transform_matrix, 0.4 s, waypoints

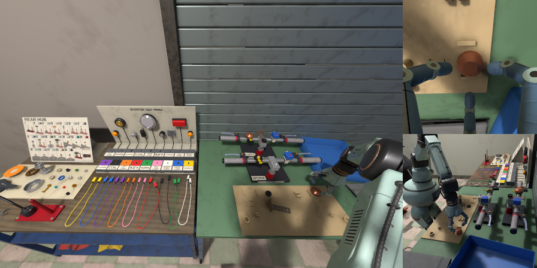R 406 -445 57, 0 1 -100, 83 -55 0, 58, tips 0 -37 139, 32 19 139, -32 19 139. Base. Camera 58 207 740, 77 -2 -64, -3 -100 0
matrix: 0.552 0.834 0.000 0.406 0.834 -0.552 0.007 -0.445 0.005 -0.004 -1.000 0.057; gripper: 0.058; thumb: 0.000 -0.037 0.139; index: 0.032 0.019 0.139; middle: -0.032 0.019 0.139
base: 0.000 0.000 0.000

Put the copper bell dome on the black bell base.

matrix: 0.463 0.886 0.000 0.407 0.886 -0.463 0.004 -0.444 0.003 -0.002 -1.000 0.055; gripper: 0.056; thumb: 0.000 -0.035 0.139; index: 0.031 0.018 0.139; middle: -0.030 0.018 0.139
